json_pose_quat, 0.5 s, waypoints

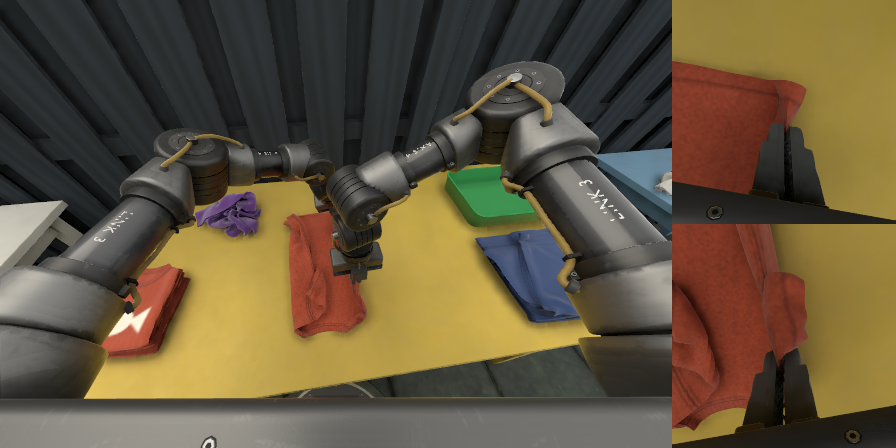R 393 -52 889, 1 -7 -100, 14 -99 7, 4. L 662 -14 856, 38 -20 -90, 5 -97 24, 3. Base. Camera 127 0 1418, 65 0 -76, 0 -100 0
{"right": {"position": [0.393, -0.052, 0.889], "rotation": [0.034, 0.997, 0.072, 0.004], "gripper": 0.004}, "left": {"position": [0.662, -0.014, 0.856], "rotation": [0.113, 0.975, 0.046, 0.187], "gripper": 0.003}, "base": [0.000, 0.000, 0.000]}

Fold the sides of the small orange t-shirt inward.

{"right": {"position": [0.387, -0.006, 0.873], "rotation": [0.071, 0.995, 0.072, 0.006], "gripper": 0.000}, "left": {"position": [0.659, 0.012, 0.847], "rotation": [0.202, 0.965, 0.036, 0.166], "gripper": 0.000}}
